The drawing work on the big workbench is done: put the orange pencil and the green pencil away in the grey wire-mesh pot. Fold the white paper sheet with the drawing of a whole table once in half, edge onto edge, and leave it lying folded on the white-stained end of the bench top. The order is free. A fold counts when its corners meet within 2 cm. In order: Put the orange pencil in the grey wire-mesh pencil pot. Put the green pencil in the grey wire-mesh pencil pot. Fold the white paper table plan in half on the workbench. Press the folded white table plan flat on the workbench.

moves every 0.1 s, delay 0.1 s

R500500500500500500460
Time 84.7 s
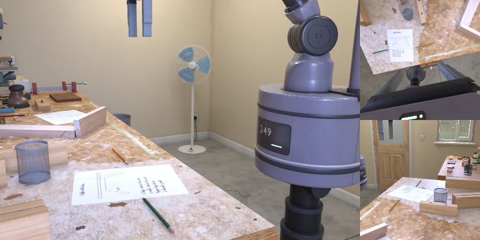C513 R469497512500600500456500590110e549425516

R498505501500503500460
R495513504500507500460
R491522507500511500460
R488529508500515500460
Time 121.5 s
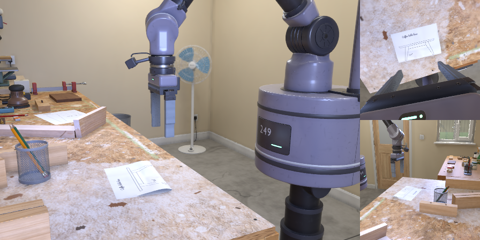C513 R487560478500600500466500594110e540436498

hold
hold
hold
hold
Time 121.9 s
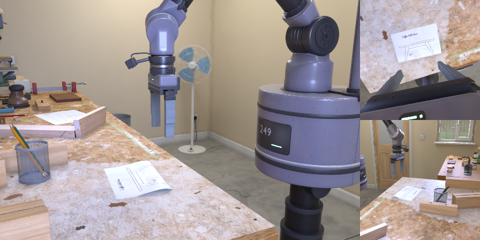C513 R487560478500600500466500594110e540436498

hold
hold
hold
hold
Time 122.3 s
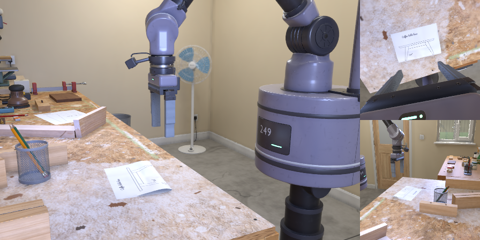C513 R487560478500600500466500594110e540436498

done
